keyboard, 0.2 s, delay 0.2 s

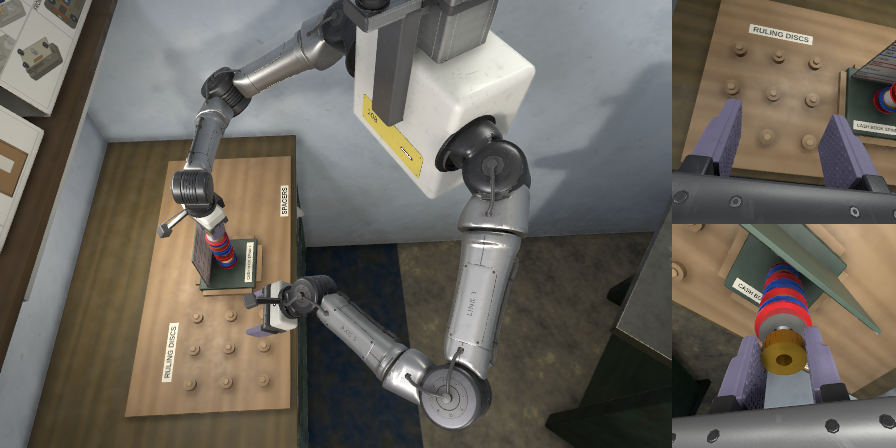R -314 986 574, 0 100 0, -76 0 65, 34. L -181 981 344, -77 64 -4, -5 0 100, 66. Base. Camera 2068, 0 86 51, 100 1 0

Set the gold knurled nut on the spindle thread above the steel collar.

R> f3 x8
